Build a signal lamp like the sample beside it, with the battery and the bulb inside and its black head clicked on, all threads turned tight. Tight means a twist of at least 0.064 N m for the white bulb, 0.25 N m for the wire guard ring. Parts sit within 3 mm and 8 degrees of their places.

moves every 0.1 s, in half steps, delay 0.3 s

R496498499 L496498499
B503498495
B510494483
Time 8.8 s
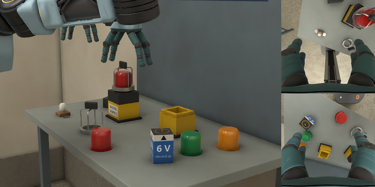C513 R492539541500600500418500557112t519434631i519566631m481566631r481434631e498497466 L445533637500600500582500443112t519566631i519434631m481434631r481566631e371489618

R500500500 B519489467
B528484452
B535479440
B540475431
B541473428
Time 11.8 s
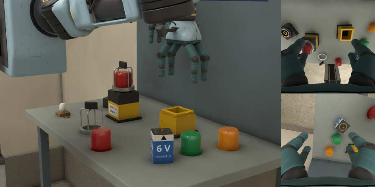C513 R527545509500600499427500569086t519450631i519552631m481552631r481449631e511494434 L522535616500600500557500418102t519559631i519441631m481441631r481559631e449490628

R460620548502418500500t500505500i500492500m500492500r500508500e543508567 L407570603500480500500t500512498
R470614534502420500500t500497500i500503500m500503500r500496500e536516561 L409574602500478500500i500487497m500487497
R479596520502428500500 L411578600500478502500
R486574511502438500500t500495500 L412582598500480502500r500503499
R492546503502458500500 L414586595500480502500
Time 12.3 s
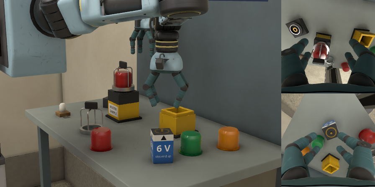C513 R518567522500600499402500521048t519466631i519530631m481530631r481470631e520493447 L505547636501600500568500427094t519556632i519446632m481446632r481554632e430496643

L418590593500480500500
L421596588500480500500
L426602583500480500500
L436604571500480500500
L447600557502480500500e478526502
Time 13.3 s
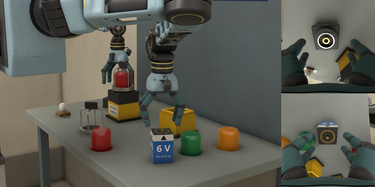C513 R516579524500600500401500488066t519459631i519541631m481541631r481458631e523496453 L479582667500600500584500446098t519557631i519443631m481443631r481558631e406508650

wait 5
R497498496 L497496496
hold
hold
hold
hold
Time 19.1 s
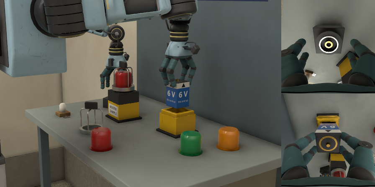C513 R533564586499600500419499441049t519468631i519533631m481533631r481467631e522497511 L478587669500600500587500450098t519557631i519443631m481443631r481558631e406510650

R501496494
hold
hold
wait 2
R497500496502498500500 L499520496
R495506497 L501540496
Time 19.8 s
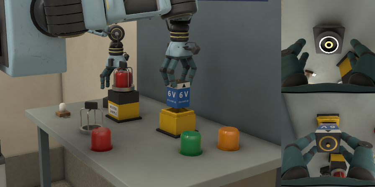C513 R533564586500600500419500441049t519468631i519533631m481533631r481467631e523497510 L477587669500600500587500450098t519557631i519443631m481443631r481558631e406510650

R495514497 L501560496
R497518496 L499566496
R497524496 L499558496500500500500
R497532496 L499544496
R497544496 L497526496
R497556496
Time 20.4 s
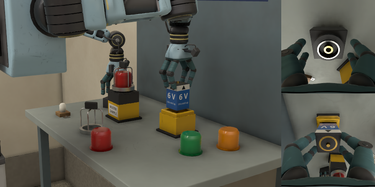C513 R533567586500600500420500441049t519468631i519533631m481533631r481467631e523498510 L478595669500600500587500450098t519557631i519443631m481443631r481558631e408513649

R499562496
R499562496
R499552496
R499540496
R499526496
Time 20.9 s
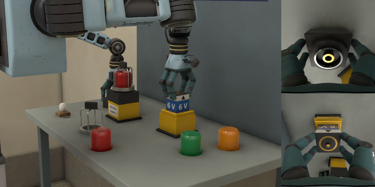C513 R533576586500600500420500441049t519468631i519533631m481533631r481467631e523503511 L478601669500600500587500450098t519557631i519443631m481443631r481558631e410515649

R497518496
R497508496
hold
hold
R497500496t500521494i500466488m500466488r500533489 Lt500494500i500506500m500506500r500494500
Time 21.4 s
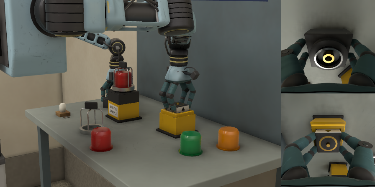C513 R533585586500600500420500441049t519468631i519533631m481533631r481467631e522507513 L478601669500600500587500450098t519557631i519443631m481443631r481558631e410515649

Rt500507499i500488498m500488498r500512498 Lt500488500i500513500m500513500r500488500
R497498496t500499500i500501500m500501500r500499500 Lt500488500r500488500
R497496496t500497500i500503500m500503500r500497500 Lt500489500i500512500m500512500r500488500
R497484496t500496500i500505500m500505500r500496500 Li500513501m500513501r500488501
R497470496t500492500i500509500m500509500r500493500 Lt500473497i500543493m500543493r500459494
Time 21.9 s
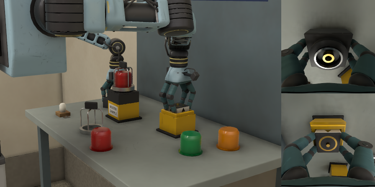C513 R533585586500600500420500441051t519466631i519533631m481533631r481466631e522508513 L478601669500600500587500450083t519550631i519450631m481450631r481551631e410515649

R493448493t500493500i500507500m500507500r500493500 Lt500455489i500565476m500565476r500436477
R483432487t500496500i500504500r500496500 L499496496t500450486i500570468m500570468r500431469
R458430469m500501500 L499490496i500570467m500570467
R428438452 L500478498
R403454437 L504458499500502500500
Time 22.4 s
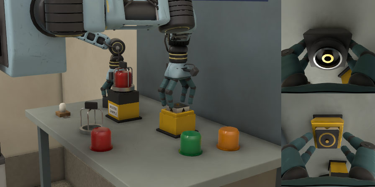C513 R532580586500600501420500441068t519458631i519542631m481541631r481458631e522506512 L478601669500600500587500450078t519546631i519452631m481452631r481547631e410515649

R389470429 L508434499500504500500
R382486424 L514406499500508500500
R380496423 L520384498500510500500
R380504423e505482473 L529370495500512500500
R380510423 L536362487502512500500
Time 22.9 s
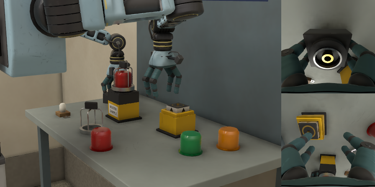C513 R517570577501600501420501441068t519457631i519542631m481542631r481458631e526497503 L478595669500600500586500449078t519546631i519452631m481452631r481547631e409514649

R382518422e502494489 L544364476500512500500e532452496
R382524422 L552368464500512500500
R384534424 L560378450500512502500
R387542427 L570390436500512502500
R399552435e495522529 L577406421500512500500
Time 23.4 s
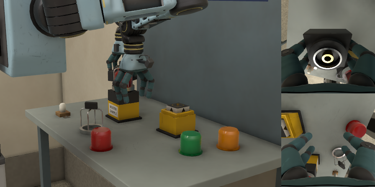C513 R495572563501600501420501441068t519457631i519542631m481542631r481458631e527494497 L485570667500600500582500443078t519546631i519452631m481452631r481547631e410506650

R415558447e492524536 L583424409500510500500
R440556460e492528532 L585446397500512500500
R460550473 L587464390500512500500
R481534485 L586484382500512500500
R490520492 L583500379500512500500
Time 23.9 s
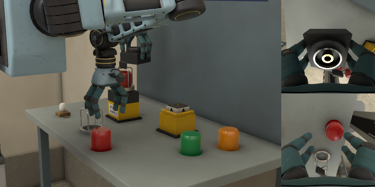C513 R475581550501600501420501441068t519457631i519542631m481542631r481458631e526497501 L499551654500600500577500437078t519546631i519452631m481452631r481547631e421499647

L579514378500512500500
R497502496 L575524376500512498500
L573534377500512498500
L569542377500512498500
L563550378500512498500
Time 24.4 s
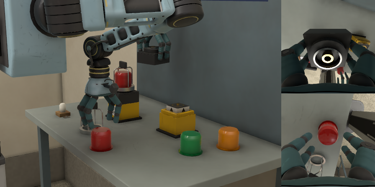C513 R472586548500600500420500441068t519457631i519542631m481542631r481458631e526500504 L516550632499600500572501431078t519546631i519452631m481452631r481547631e438497638

L559556377500512498500
L551562379500512498500
L543566380500512498500
L530566389500512498500
L518562401500512498500
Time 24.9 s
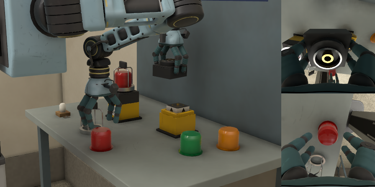C513 R472586548500600500420500441068t519457631i519542631m481542631r481458631e526501504 L529559609499600500566501425078t519546631i519452631m481452631r481547631e453501625

L501552420500510498500
L491540443500508498500
L488526466
L489512484
hold
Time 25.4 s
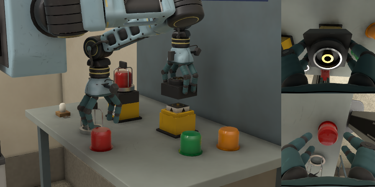C513 R472586548500600500420500441068t519457631i519542631m481542631r481458631e526501504 L534571589499600500560500420078t519546631i519452631m481452631r481547631e461507612

hold
hold
L498498498
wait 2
R496500501
R496500503
hold
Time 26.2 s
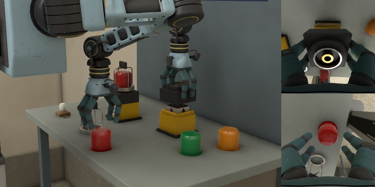C513 R472586548500600500420500441068t519457631i519542631m481542631r481458631e526501504 L533573586500600500559500419078t519546631i519452631m481452631r481547631e462509612

hold
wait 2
L498508500500502500500
L498520500
L498532500
L498536500
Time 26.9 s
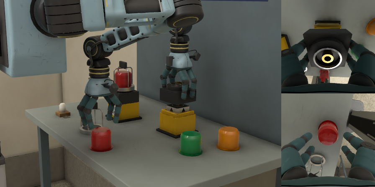C513 R472587548500600500420500441068t519457631i519542631m481542631r481458631e526501504 L533573586500600500559500419078t519546631i519452631m481452631r481547631e462509612

L498534500
L498530498
L496526499
L496522499
L498520500
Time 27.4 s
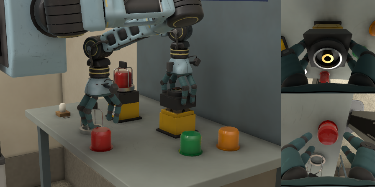C513 R472587548500600500420500441068t519457631i519542631m481542631r481458631e526501504 L534579586500600500558500419078t519546631i519452631m481452631r481547631e462511611

L498522498
L498524498
L498526498
L498528498
L498530498
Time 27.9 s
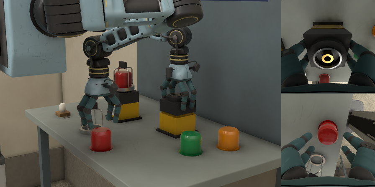C513 R471586548500600500420500441068t519457631i519542631m481542631r481458631e526501504 L533583586500600500558500419078t519546631i519452631m481452631r481547631e462514610

L498524498
hold
L498516498
L498510498
L498502498
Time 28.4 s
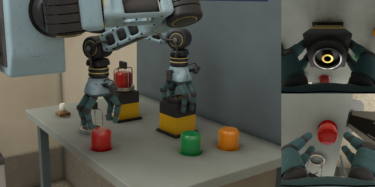C513 R471586548500600501420500441068t519457631i519542631m481542631r481458631e526501504 L533585586500600500558500419078t519546631i519451631m481452631r481546631e462515609

L498498498
L498496498
hold
hold
hold
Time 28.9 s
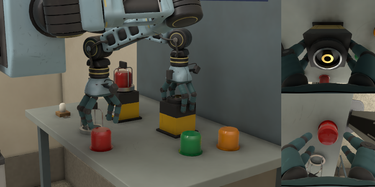C513 R472587548500600500420500441068t519457631i519542631m481542631r481458631e526501504 L533585586500600500558500419078t519546631i519451631m481452631r481546631e462514609

Lt500474497i500541493m500541493r500460493
Lt500499500i500499500m500499500r500499500
Lt500502500i500498500m500498500r500502500
L496494501t500504500i500496500m500496500r500504500
L496482501t500511500i500492500m500492500r500510500
L496468499t500511500i500491500m500491500r500511500
L493446495502492500500t500506500i500496500m500496500r500506500
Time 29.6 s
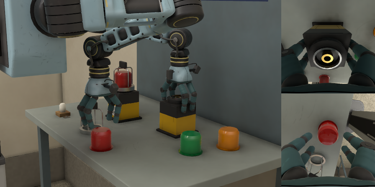C513 R472586548500600500420500441068t519457631i519542631m481542631r481458631e526501504 L533585586500600500558500419083t519548630i519449631m481449631r481548631e462514610

L484428491502482500500e497458517
L457414488500470500500t500499500i500502500r500499500e482444544
L426412487500462500500m500501500e462444568
L394426497500456500500
L374444511500454502500
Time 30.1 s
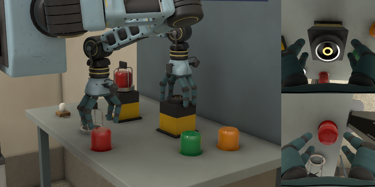C513 R472587548500600500420500441068t519457631i519542631m481542631r481458631e526501504 L533579586500600500560500420101t519558631i519441631m481442631r481558631e462510611

L362466526498452502500
L358482535498452502500
L357496541498452502500
L358506545498452502500
L359512549499452504500
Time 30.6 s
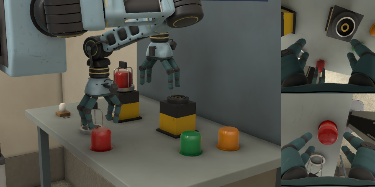C513 R472586548500600501420500441068t519457631i519542631m481542631r481458631e526501504 L515564586501600501580500440098t519557631i519443631m481443631r481557631e451501628

L361518550499452504500
L364522554499452504500
L365526553500452502500
L366530557500452502500
L368534557500452502500
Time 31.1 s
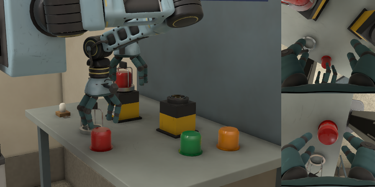C513 R472587548500600500420500441068t519457631i519542631m481542631r481458631e526501504 L488565595501600500595499469098t519557631i519443631m481443631r481557631e430501643

L369536561499452504500
L373540562499452504500
L376542564500452502500
L378546567500450502500
L383550571500450502500
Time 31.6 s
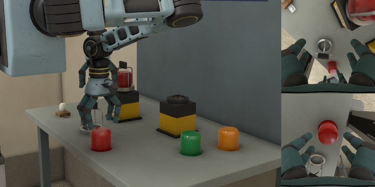C513 R472587549500600500420500441068t519457631i519542631m481542631r481458631e526501504 L463571606501600500600499500098t519557631i519443631m481443631r481557631e401504650

L390552573500452502500
L402554573500452502500
L420554572502454502500e414500445
L447548563502458502500e451504464
L471540550502466502500
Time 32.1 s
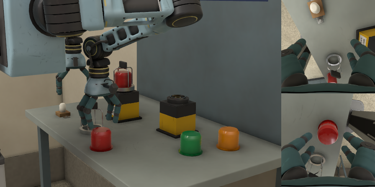C513 R471586549500600500420500441068t519457631i519542631m481542631r481458631e526501504 L440580620501600499595500533098t519557631i519443631m481443631r481557631e369507643

L488526533502476502500
hold
hold
hold
L497498496500500500500
